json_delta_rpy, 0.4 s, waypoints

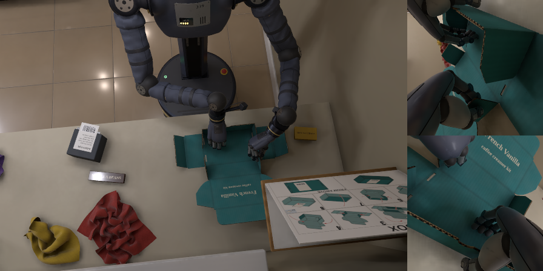R 495 74 21, -11 2 -99, 99 -3 -11, 54, tips 14 12 125, 22 80 126, 4 81 125, -13 82 122, -27 85 110. L 610 217 53, 69 5 -73, 3 100 9, 0, tips 15 -39 123, 23 -52 125, 6 -51 124, -10 -40 59, -21 -40 53. Base. Camera 800 -30 1279, -24 2 -97, 10 100 0

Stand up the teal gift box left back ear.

{"right": {"position": {"x": 0.5, "y": -2.1, "z": -8.2}, "rotation": {"roll": -0.6, "pitch": 1.4, "yaw": -0.3}, "grip": 0.62, "thumb": {"thumb_x": 0.5, "thumb_y": 1.3, "thumb_z": 0.2}, "index": {"index_x": -1.0, "index_y": 9.0, "index_z": 0.0}, "middle": {"middle_x": -0.7, "middle_y": 2.4, "middle_z": 1.0}, "ring": {"ring_x": 0.0, "ring_y": 0.4, "ring_z": 0.0}, "little": {"little_x": 0.1, "little_y": 0.0, "little_z": 0.0}}, "left": {"position": {"x": -18.9, "y": 0.9, "z": -10.7}, "rotation": {"roll": 1.7, "pitch": -3.8, "yaw": 1.5}, "thumb": {"thumb_x": 5.2, "thumb_y": -30.1, "thumb_z": -16.3}, "index": {"index_x": -3.6, "index_y": 18.3, "index_z": -9.0}, "middle": {"middle_x": -1.4, "middle_y": 12.0, "middle_z": -8.0}, "ring": {"ring_x": 0.0, "ring_y": -0.8, "ring_z": -2.0}, "little": {"little_x": -0.1, "little_y": -1.5, "little_z": -2.0}}, "base": {"forward": -0.1, "left": 0.0, "turn_left": 0.0}}
